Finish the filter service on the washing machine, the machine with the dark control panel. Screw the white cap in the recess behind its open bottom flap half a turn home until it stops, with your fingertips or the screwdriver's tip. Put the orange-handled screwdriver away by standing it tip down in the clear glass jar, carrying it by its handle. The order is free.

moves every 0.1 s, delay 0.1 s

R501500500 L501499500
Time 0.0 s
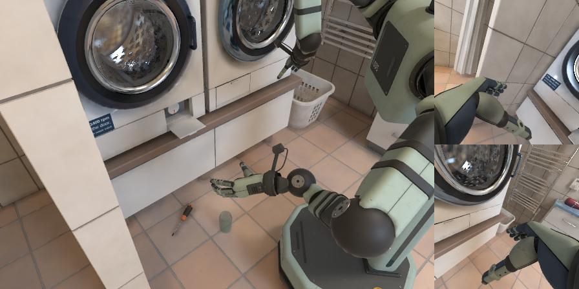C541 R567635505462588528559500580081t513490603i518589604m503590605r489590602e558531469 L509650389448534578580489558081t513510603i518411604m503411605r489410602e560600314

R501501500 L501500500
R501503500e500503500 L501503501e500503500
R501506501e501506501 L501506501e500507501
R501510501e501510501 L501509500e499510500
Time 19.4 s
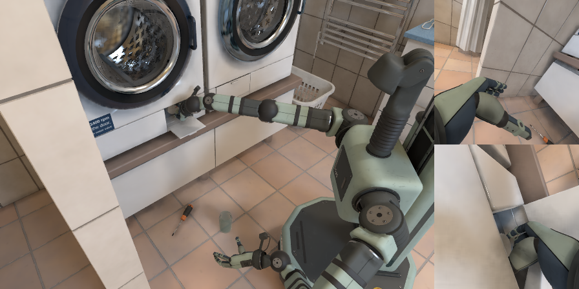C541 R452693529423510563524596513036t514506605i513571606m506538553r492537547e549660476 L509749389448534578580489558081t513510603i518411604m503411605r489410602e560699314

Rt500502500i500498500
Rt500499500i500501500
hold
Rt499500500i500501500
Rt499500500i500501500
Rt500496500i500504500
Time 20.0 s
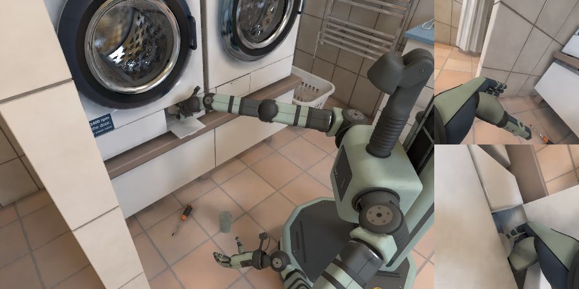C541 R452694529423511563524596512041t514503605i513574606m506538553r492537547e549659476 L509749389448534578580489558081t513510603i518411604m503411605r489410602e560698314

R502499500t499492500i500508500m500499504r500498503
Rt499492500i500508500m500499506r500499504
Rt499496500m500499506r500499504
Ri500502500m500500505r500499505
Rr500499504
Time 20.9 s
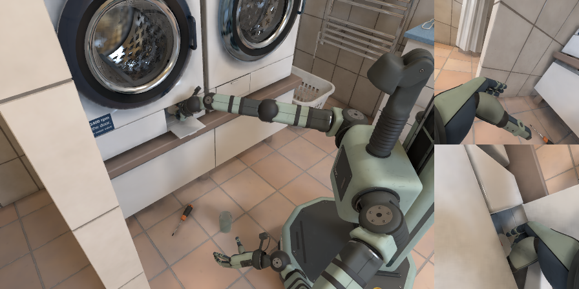C541 R452694529423510563519598508051t513496605i513582606m506537562r492534555e549657474 L509749389448534578580489558081t513510603i518411604m503411605r489410602e560699314

R501500498490503514500
R501500499489504515500
R501500500488504514500
R501499500487504514500
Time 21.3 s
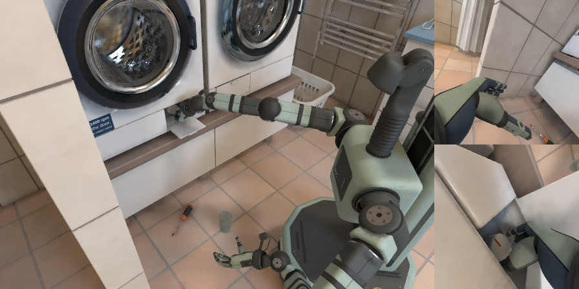C541 R452694528425504566499600492051t513496605i513582606m505537562r492534556e550652470 L509749389448534578580489558081t513510603i518411604m503411605r489410602e560699314

R501499501487504514500
R501499500488504514500
R500500500488504514500
R500499500487504514500
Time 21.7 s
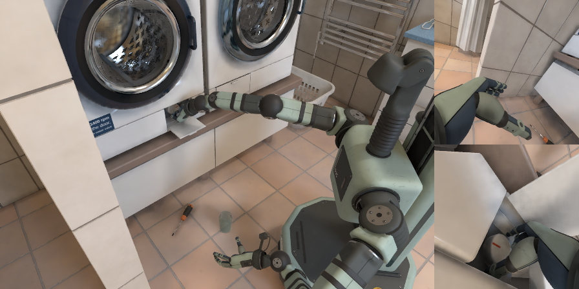C541 R452694528429502570478594475051t513496605i513582606m505537562r492534556e550649469 L509749389448534578580489558081t513510603i518411604m503411605r489410602e560698314

R501499501486504513500
R501498500487504513500
R501499500487503513500
R501500500486503513500
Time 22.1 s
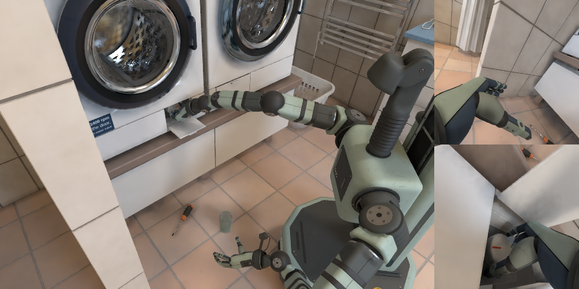C541 R452694528433503574457580458051t513496605i513582606m505537562r492534556e551646471 L509749389448534578580489558081t513510603i518411604m503411605r489410602e560698314

R501499501486504513500
R501498500486504512500
R500498500486503512500
R501498500485503512500
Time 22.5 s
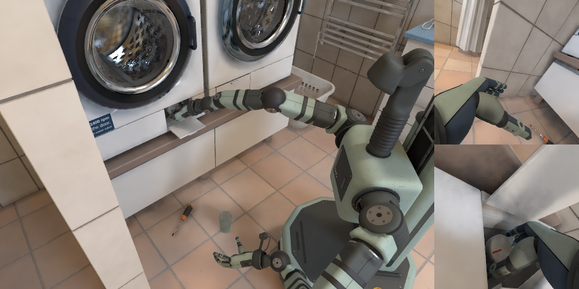C541 R452694528437507577441561447051t513496605i513582606m505537562r492534556e552644473 L509749389448534578580489558081t513510603i518411604m503411605r489410602e560698314

R501499500485503512500
R501499500486503512500
R501499501487504512500
R500498501488503512500
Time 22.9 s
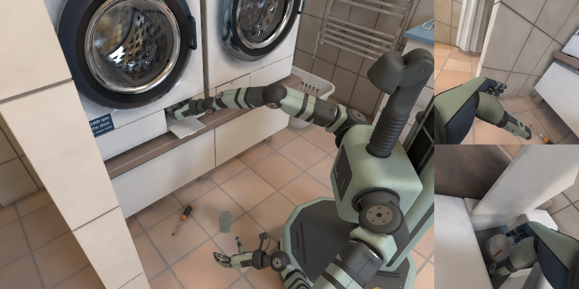C541 R452694528439512578430538440051t513496605i513582606m505537562r492534556e553643477 L509749389448534578580489558081t513510603i518411604m503411605r489410602e560698314

R501499500490502511500
R501500500491502509500
R501499500492502507500
R501498500494501506500
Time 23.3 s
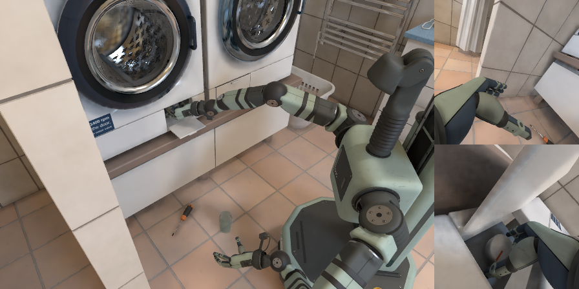C541 R452694528440515579424519438051t513496605i513582606m505537562r492534556e554643479 L509749389448534578580489558081t513510603i518411604m503411605r489410602e560698314

R501499500496501504500
R501499500498500502500
hold
hold
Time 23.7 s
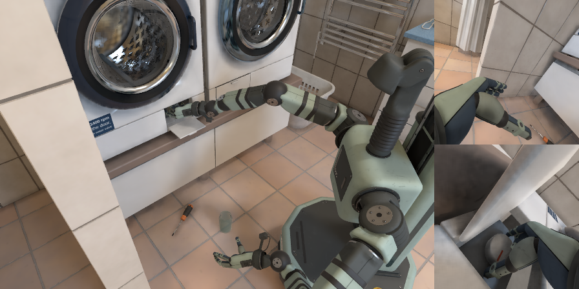C541 R452694528440515578423514438051t513496605i513582606m505537562r492534556e554642480 L509749389448534578580489558081t513510603i518411604m503411605r489410602e560698314

Rt500502500i500498500
Rt500505500i500495500
Rt500508500i500492500
Rt500510500i500490500
Rt500507500i500495500
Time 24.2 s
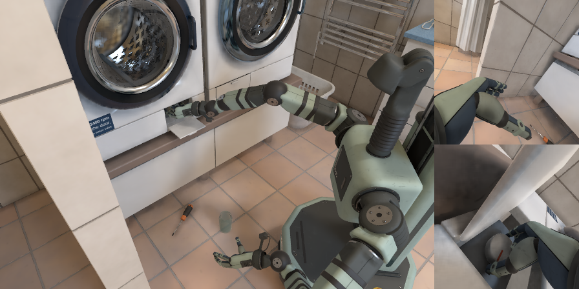C541 R452694528440515578423514438038t513505605i513574606m505537562r492534556e554642480 L509749389448534578580489558081t513510603i518411604m503411605r489410602e560698314

Rt500501500r500500499
Rt500507500i500491500m500500498r500500498
Rt501514499i501484499m500500497r500500497
Rt501515499i501483499
Rt500518498i501481498m500500497r500500498
Ri501480498r500500498
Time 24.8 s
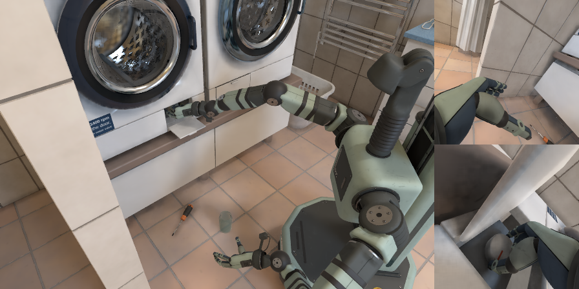C541 R452694528440515578423514438035t513508605i513572606m506537558r492534552e554643480 L509749389448534578580489558081t513510603i518411604m503411605r489410602e560698314

Rm500500497r500500498
Rt501517498r500500498
R501499500501500499500m500500497r500500498
R501499500505499496500
R501499500509499492500m500500498r500501498e499501498
R501500500512498489500
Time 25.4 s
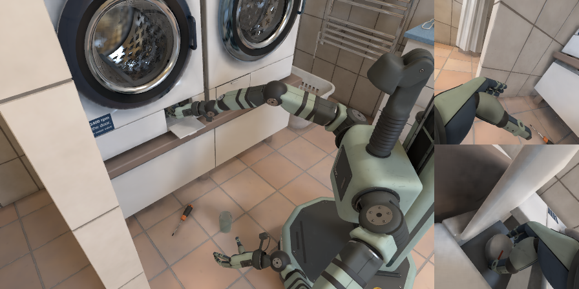C541 R452694528440514578424520438035t513508605i513572606m506537555r492534549e554642479 L509749389448534578580489558081t513510603i518411604m503411605r489410602e560699314

R501499500513497488500t500517498m500501498
R501500499513496487500
R501500499514496487500r500501499
R501500499514496487500
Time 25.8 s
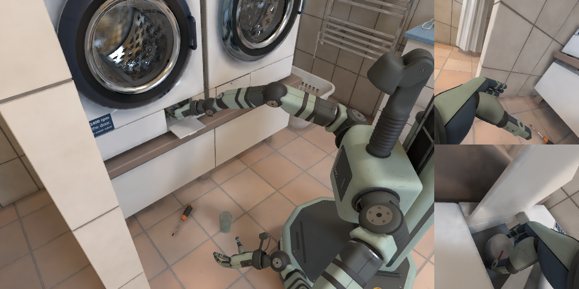C541 R452694528438510578433544441035t513507605i512572606m506538553r492535548e553643476 L509749389448534578580489558081t513510603i518411604m503411605r489410602e560699314

R501500499514496488500
R501500499515496488500
R501500499515496488500
R501500499514496487500
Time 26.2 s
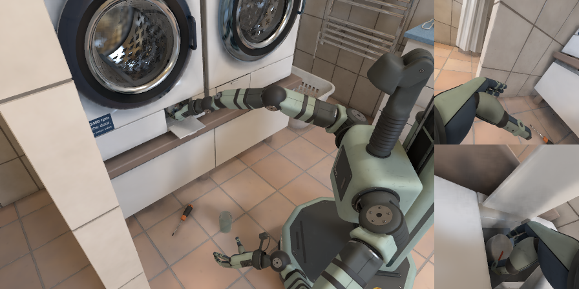C541 R452694529436504577445567450036t513506605i513571606m506538553r492536547e552645472 L509749389448534578580489558081t513510603i518411604m503411605r489410602e560699314

R501500499514496487500
R501500499514496487500
R501500499513496486500
R501499499513496486500
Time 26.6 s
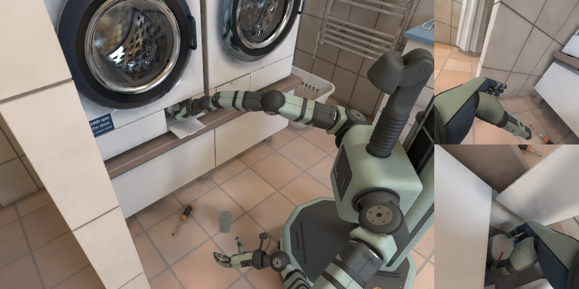C541 R452694529432501573465587466036t513506604i513571606m506538553r492536547e551647470 L509749389448534578580489558081t513510603i518411604m503411605r489410602e560699314

R501500499513495486500
R501500498512495486500
R501500498512495486500t499520498i501483498
R501500498512496486500
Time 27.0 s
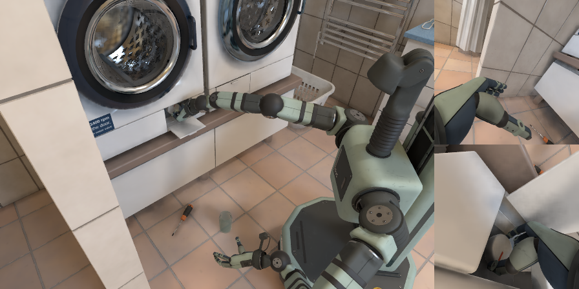C541 R452694529428502570482596479036t514506604i513571606m506538553r492536547e550650469 L509749389448534578580489558081t513510603i518411604m503411605r489410602e560699314

R501500498512496486500
R501500498511496486500
R501500498509496488500
R501500498507496490500
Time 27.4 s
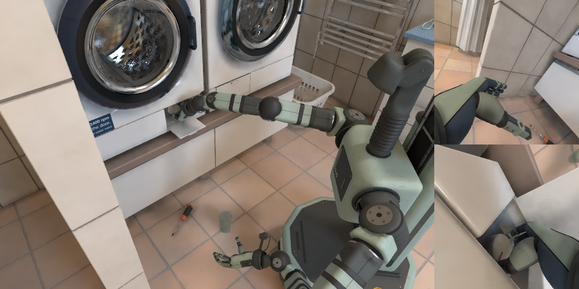C541 R452694529425505566503600496036t514506605i513571606m506538553r492536547e549654471 L509749389448534578580489558081t513510603i518411604m503411605r489410602e560699314

R501501498506497491500
R501501498505498493500
R501501498503498495500t495520498
R501501499501499497500
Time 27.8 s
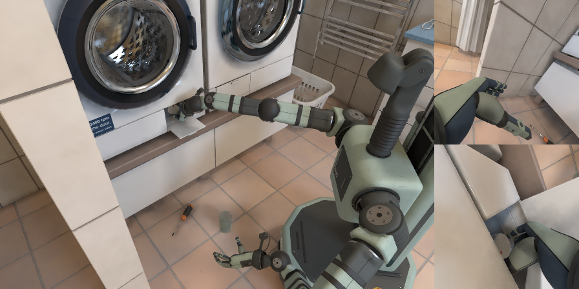C541 R452694529423508564514599505036t517506605i512570606m506538553r492536547e549656473 L509749389448534578580489558081t513510603i518411604m503411605r489410602e560699314

Rt492520498
hold
hold
R501500498
Re500499499
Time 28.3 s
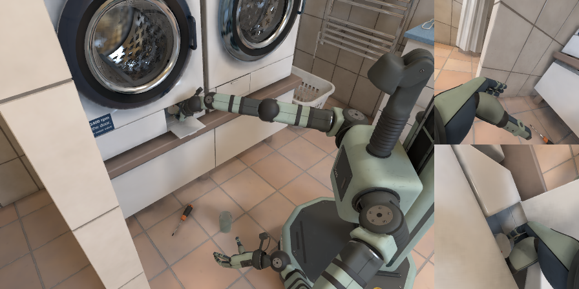C541 R452694529424508564515599506036t516506605i512570606m506538553r492536547e549657474 L509749389448534578580489558081t513510603i518411604m503411605r489410602e560699314

R501500499t491520498i503483498
Re500497499
hold
Rt494513499i501489499
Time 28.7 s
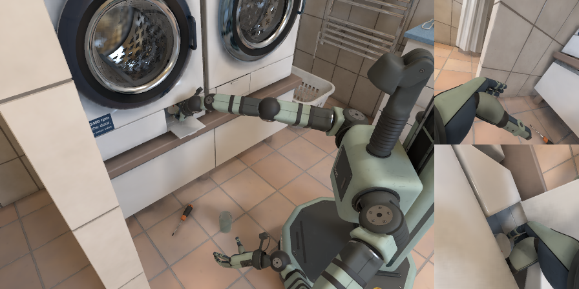C541 R452694529423508564515599505036t515506605i513570606m506538553r492536547e549655473 L509749389448534578580489558081t513510603i518411604m503411605r489410602e560698314

R502500499t499503500i500497500
Rt501500500i500501500
Rt500499500i500501500
R503499497i500501500
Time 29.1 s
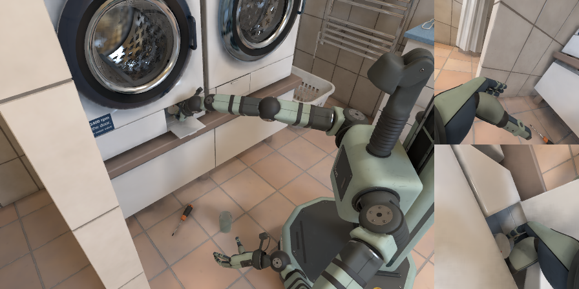C541 R452694528423509564516599505039t517504605i513572606m506538553r492536547e549655472 L509749389448534578580489558081t513510603i518411604m503411605r489410602e560698314

R507498492499500501500t499500500i500501500e502485489
R513496486498501501500t500497500i500504500
R519494479497501501500t499494500i500508500m500499504r500499503
R524491475496501501500t498493500i500509500m500498506r500499504
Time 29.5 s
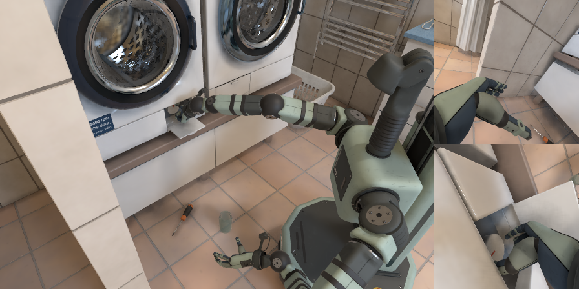C541 R458693521424510564515599502045t515501605i513578606m506537555r492535549e551645465 L509749389448534578580489558081t513510603i518411604m503411605r489410602e560699314

R526489473494501500500m500499507r500499504
R527486471493501500500t498495499m500500505r500499505
R529487469490501500500t498492499m500501504r500499504
R533492466487502499500t499497499e524464487
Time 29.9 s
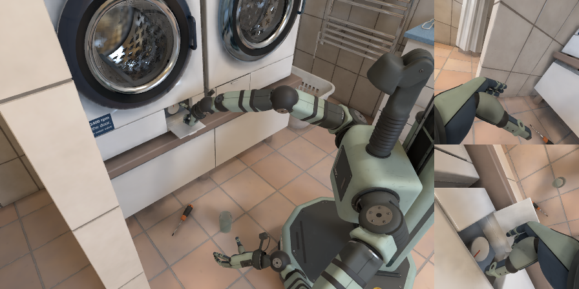C541 R470688508424517563514598490052t513495604i513582606m506537561r492534554e559630454 L509749389448534578580489558081t513510603i518411604m503411605r489410602e560699314

R536495463485503499500r500500502e528461497
R536498463483505500500t500501500e529463507
R531503467482507501500e524472511
R523508474483509502500e516483511
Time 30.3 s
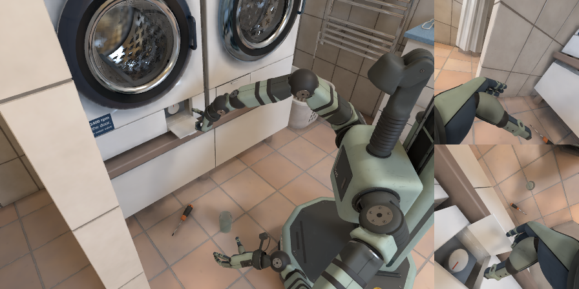C541 R482688495428530563513594469052t513495604i513582606m506537562r492534556e571614454 L509749389448534578580489558081t513510603i518411604m503411605r489410602e560698314

R515511482484511503500
R510513489484512504500
R505515495485512504500
R502515498486513504500
